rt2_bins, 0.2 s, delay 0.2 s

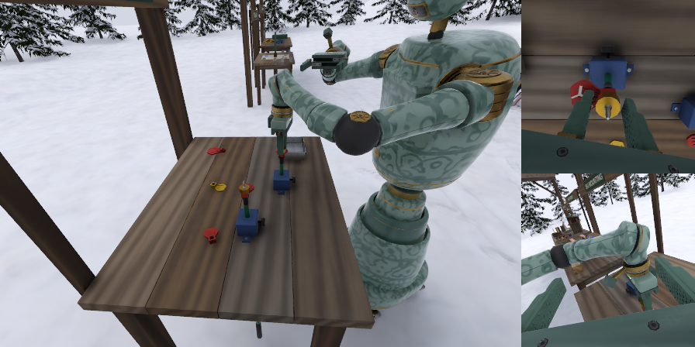R 399 -19 390, 43 90 -7, 90 -43 -5, 110. L 522 114 160, 1 0 -100, 23 97 0, 36. Base. Camera 521 830 546, 9 -82 -56, -100 -8 -4

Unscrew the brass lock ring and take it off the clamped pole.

0 128 128 128 128 128 128 0 128 127 128 129 127 128 255 128 128 128
